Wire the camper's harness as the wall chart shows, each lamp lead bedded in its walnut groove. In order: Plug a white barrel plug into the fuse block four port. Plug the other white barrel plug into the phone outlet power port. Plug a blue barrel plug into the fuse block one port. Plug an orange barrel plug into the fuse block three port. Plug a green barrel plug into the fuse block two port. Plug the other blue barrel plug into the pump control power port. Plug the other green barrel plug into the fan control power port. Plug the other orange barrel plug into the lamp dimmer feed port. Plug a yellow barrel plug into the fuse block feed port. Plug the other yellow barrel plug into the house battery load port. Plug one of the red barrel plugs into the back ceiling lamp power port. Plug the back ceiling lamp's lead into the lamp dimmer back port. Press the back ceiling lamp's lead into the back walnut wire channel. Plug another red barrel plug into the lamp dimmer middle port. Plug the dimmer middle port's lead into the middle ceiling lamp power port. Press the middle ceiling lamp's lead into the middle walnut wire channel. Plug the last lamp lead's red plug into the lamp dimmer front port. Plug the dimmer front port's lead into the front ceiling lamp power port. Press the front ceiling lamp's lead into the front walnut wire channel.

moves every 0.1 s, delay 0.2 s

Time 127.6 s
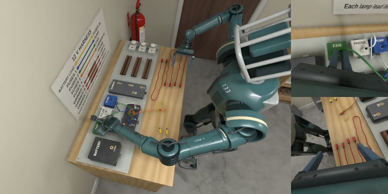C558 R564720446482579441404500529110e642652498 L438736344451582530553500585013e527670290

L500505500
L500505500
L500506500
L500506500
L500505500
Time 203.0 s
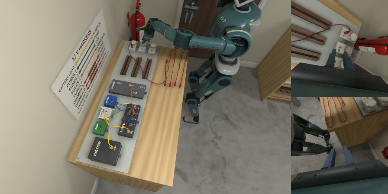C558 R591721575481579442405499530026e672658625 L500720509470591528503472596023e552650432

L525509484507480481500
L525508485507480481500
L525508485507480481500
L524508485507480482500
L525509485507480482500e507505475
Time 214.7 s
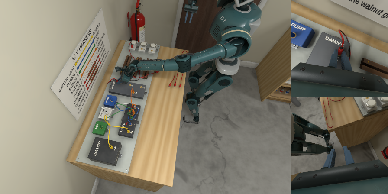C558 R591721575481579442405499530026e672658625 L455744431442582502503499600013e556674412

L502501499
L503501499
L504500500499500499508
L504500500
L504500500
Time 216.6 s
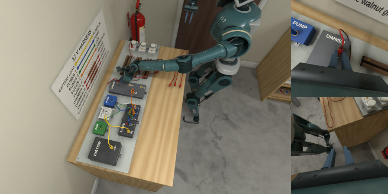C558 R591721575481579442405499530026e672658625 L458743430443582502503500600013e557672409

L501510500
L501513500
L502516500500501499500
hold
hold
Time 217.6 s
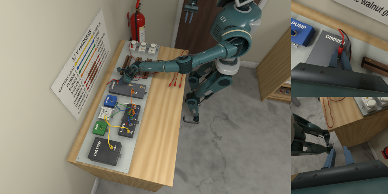C558 R592721575481579442405499530026e672658625 L457745430440580503504500600013e557674409

L504485500
L500461500500500500500
Re500501500 L500443499501499502500e505469486
L503439497501499500500e506467486
L506441496501498498500e508472487
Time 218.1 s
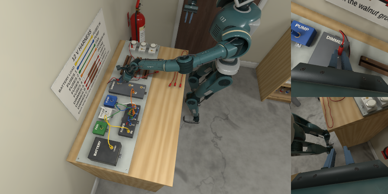C558 R591721575481579442405499530026e672658625 L458737430442581502504500600013e558669406

L510443495502496497500e510473487
L514442493502495496500e511472488
L517443492502495495500
L518444492502495495500
L518445491502494495500
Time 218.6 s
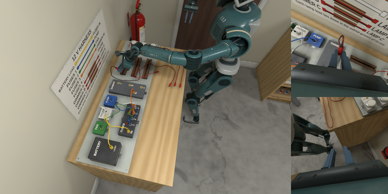C558 R591721575481579442405499530026e672658625 L463701427445583501497497600013e563650398

L518444492503494494500
L519445492503494494500e507475503
L522450491503493493500e508475503
L532472490504489490500
L541501490506486487500
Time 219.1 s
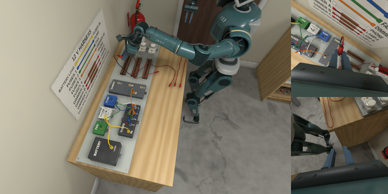C558 R591721575481579442405499530026e672659625 L472674423452588500487493599013e567641397

L541528491506485486500
L538544494506486486500
L537552495506486487500e513518477
L536552495506487488500e515517478
L537551495506487488500
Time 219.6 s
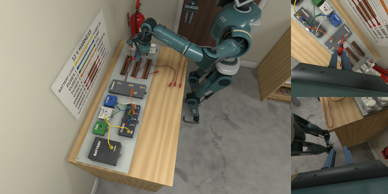C558 R591721575481579442405499530026e672658625 L492677419472596500461489592013e574641388

L537551496505487487500
L535549496505487487500
L535550496506487488500
L535549496506487489500
L534548496505488489500e513514489
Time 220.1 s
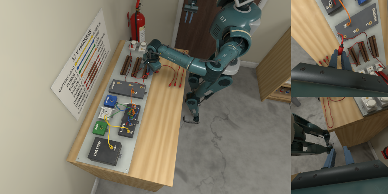C558 R591721575481579442405499530026e672659625 L512705416494600505438492578013e581651377

L528546497504490490500e509510493
L522544498504492492500
L514541499502494495500
L508538499501497498500
L503534499
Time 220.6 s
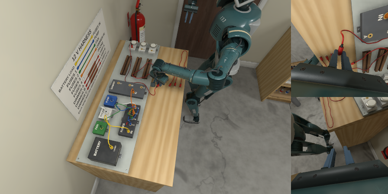C558 R591721575481579442405499530026e672659625 L529730415511598515422499563013e587659372

L500532499
L499525500
L500518500
L500509500
L500503500
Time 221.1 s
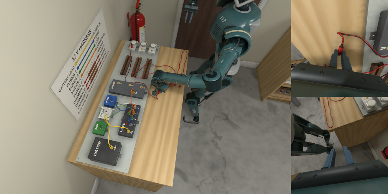C558 R591721575481579442405499530026e672659625 L531749415513598517420500561013e584664374

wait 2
L500500500
L500501500
L500503500
L500504500
L500504500
L500504500
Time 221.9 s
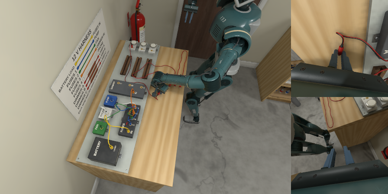C558 R591721575481579442405499530026e672659625 L531752415512598517420500561013e584664374

L500505500
L500505500
L500504500
L500503500
hold
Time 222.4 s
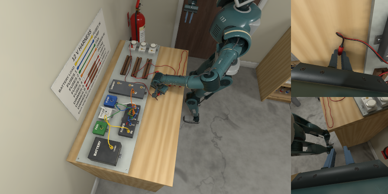C558 R591721575481579442405499530026e672659625 L531754415512598517421500561013e583665375

L500500500
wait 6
L500500500500499499517
hold
hold
hold
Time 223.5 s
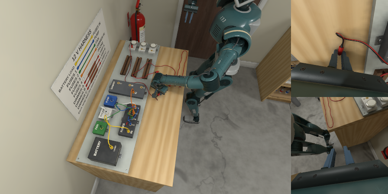C558 R591721575481579442405499530026e672659625 L531754415513598517420500560017e583665375

L500498500
L500489500
L499480498501500499500
L493480492508500494500
L488484485514500489500
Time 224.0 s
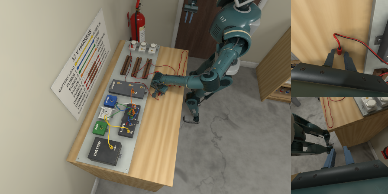C558 R591721575481579442405499530026e672659625 L531753415513598517420501560030e583665375

L485491482517500487500
L485496482517500487500
L487498485515500489500
L490499488512500492500
L494500492507500496500
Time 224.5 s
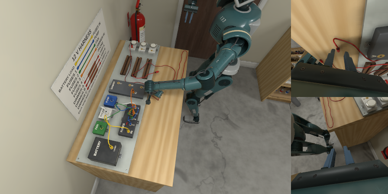C558 R591721575481579442405499530026e672659625 L525745407530587539420501560030e577668380

L498500497
L500500499500500500500
hold
hold
L500500500
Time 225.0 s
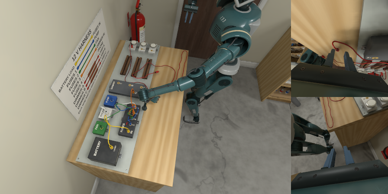C558 R591721575481579442405499530026e672659625 L522745404537579549420500560030e571673386

hold
hold
L505500505498495501494
L511500511495490502500
L517502516493486503500
L518505520493485504500e530485474
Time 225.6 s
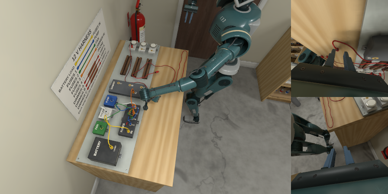C558 R591721575481579442405499530026e672659625 L524745405534580549417501556024e573672384

L512508515496489503500e519492485
L505510508
L502512503
L501511502
L501509502
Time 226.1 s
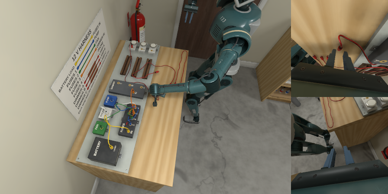C558 R591721575481579442405499530026e672659625 L530749412521586547409500540024e584667374

L501507502
hold
hold
hold
hold
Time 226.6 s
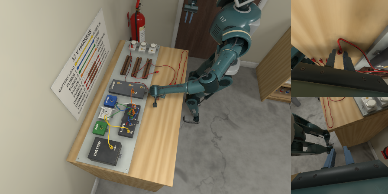C558 R591721575481579442405499530026e672659625 L530753413522585547409500541024e583669375

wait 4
L500500500500500500476
hold
hold
hold
L500498500
L500487500
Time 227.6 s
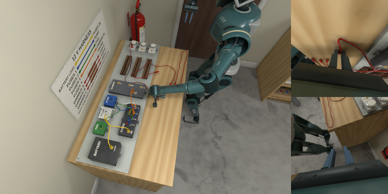C558 R591721575481579442405499530026e672659625 L530752413522585547409500541012e583669375

L499474500
L499458501499501501500
L498446502499502502500
L493443507496507506500
L486447512493512510500e499483502
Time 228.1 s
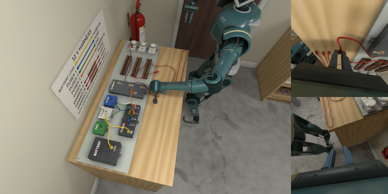C558 R591721575481579442405499530026e672659625 L530738413521586546409499541012e586666373

L480452516491515515500e492482506
L477460517490517517500
L475465518489519518500
L474467519488519518500
L474468519488519519500
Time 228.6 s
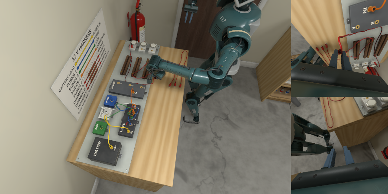C558 R591721575481579442405499530026e672659625 L520712420507596529424487564012e586657373

L475468519489518519500
L475467519489518518500
L474466519489518518500e490482514
L474466520489519519500e491482514
L474466521489519519500e491485514
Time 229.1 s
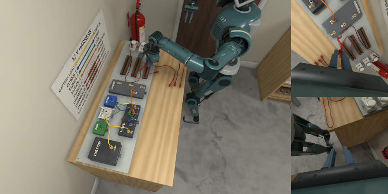C558 R591721575481579442405499530026e672659625 L506694430480598509458483589012e578650381

L472469520489518519500e491488514
L469475517489518518500e492491513
L463495510491515516500e491499511
L459518501493511512500
L461537492497506506500
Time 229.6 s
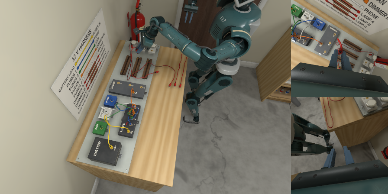C558 R591721575481579442405499530026e672659625 L490678441450586502495496600012e573642389

L466547487499502502500
L470550485500500501500
L470551485e489519511
L471551485
L473549487
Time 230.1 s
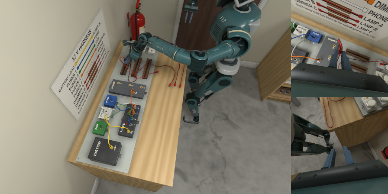C558 R591721575481579442405499530026e672659625 L470700436443582502504501600012e566650394

L479547490
L483544492
L488542495
L491540498
L494532499
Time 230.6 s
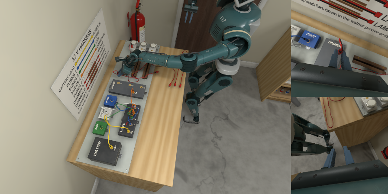C558 R591721575481579442405499530026e672659625 L458725430443582502504500600012e559663403

L496521500
L499511500e499503505
L500503500
hold
hold
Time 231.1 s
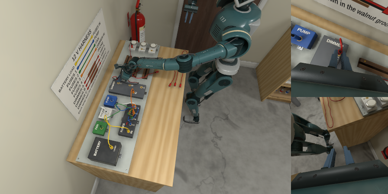C558 R591721575481579442405499530026e672659625 L456737430443582502504500600012e556671409

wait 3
L500501500
L500502500
L500503501
L501504501
L501505501
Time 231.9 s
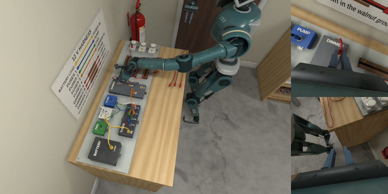C558 R591721575481579442405499530026e672659625 L456738430443582502504500600012e556671409

L501506501
L500506501
L500505501
L500505500
L500505500
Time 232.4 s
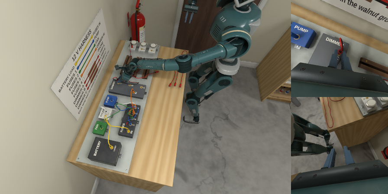C558 R591721575481579442405499530026e672659625 L456741431443582502504500600012e556672410

L500499500
hold
L500499500
hold
hold
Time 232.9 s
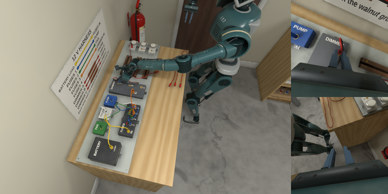C558 R591721575481579442405499530026e672659625 L456741431443582502504500600012e556673410

hold
L502499500
L503499501500500501500
L502500500
L500503500
L499504500
L498504501
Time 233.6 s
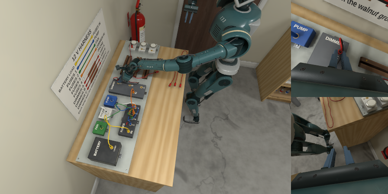C558 R591721575481579442405499530026e672659625 L457741431442582502504500600012e557672409

L499505501
L500506501
L500506501
hold
L500506501
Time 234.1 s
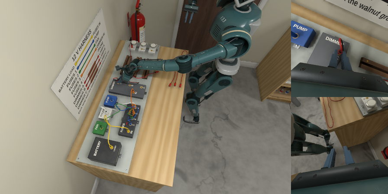C558 R591721575481579442405499530026e672659625 L456742431442582502503500600012e556673410

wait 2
L500509501500500497500
L500512501500500495500
L501513501500501496500
L501515501500501497500
hold
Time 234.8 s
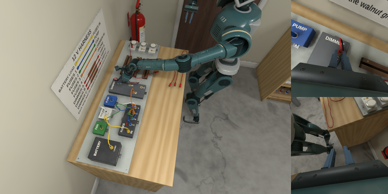C558 R592721575481579442405499530026e672659625 L456742431444583502503500600012e556674412

hold
L501504501
L501500500
L501498500
hold
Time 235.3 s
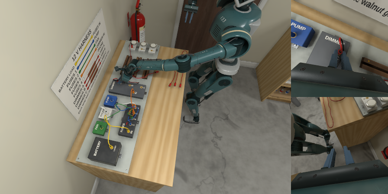C558 R591721575481579442405499530026e672659625 L456743431445584502504500600012e556675413

hold
L501499500
hold
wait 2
L501499500500500500514
hold
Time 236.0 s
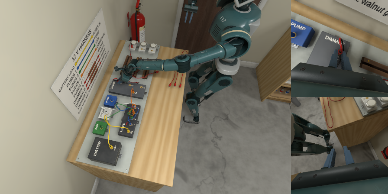C558 R591721575481579442405499530026e672659625 L456743431446584502504500600012e556675413

hold
hold
hold
L500498500
L503494500
L508485499
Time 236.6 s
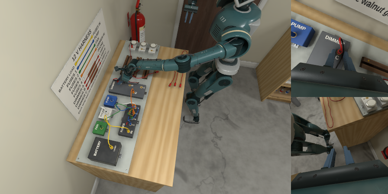C558 R591721575481579442405499530026e672659625 L456743431446584502504500600026e556675412

L512472499
L515458500
L518450500501499498500
L522450500503496496500e512471479
L528459501506492493500
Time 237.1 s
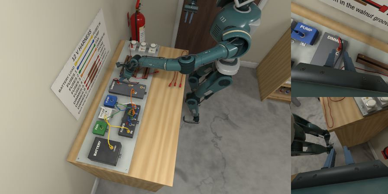C558 R591721575481579442405499530026e672659625 L461731431446584502504500600026e559667403

L540476503509487488500
L549494504512483485500
L552503505513481484500
L552506505513481484500e516499480
L552507505513481484500e518498480
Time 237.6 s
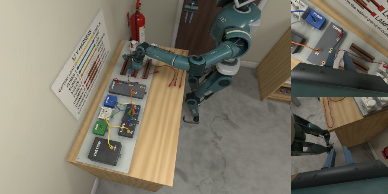C558 R591721575481579442405499530026e672659625 L479714432459591504484488598026e567656391

L551507505513481484500
L552507505513481483500
L552506506514481483500
L552505507514481483500
L551505506513481484500
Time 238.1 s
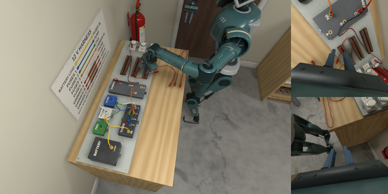C558 R591721575481579442405499530026e672659625 L507717434482597517446476581026e577657380

L551505506513481484500
L551505506514481483500
L551505507514481483500
L550504507513481484500
L549503506513481484500
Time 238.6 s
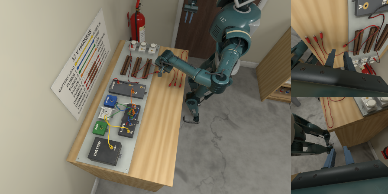C558 R591721575481579442405499530026e672659625 L535719438500593538415480549026e593662369

L545503506512483485500
L535503505510487488500
L522502503507491492500
L511501501
hold
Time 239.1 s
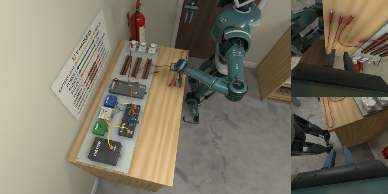C558 R591721575481579442405499530026e672659625 L559721441507581559401497516026e613666362

hold
L500500500500500500500
hold
B500501500
B500504500
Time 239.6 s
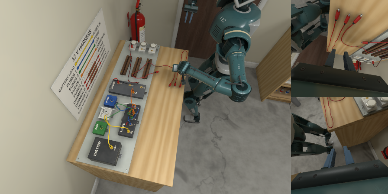C558 R591721575481579442405499530026e672659625 L562721442507579561401500512026e616667361

B500509500
B500514500
B500519499
B500524499
B500528500
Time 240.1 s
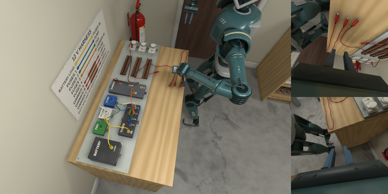C558 R590721570481579442405499530026e672659621 L561721437507579561401500512026e615667358

B500531500
B499532500
B499534499
B500536499
B500537500
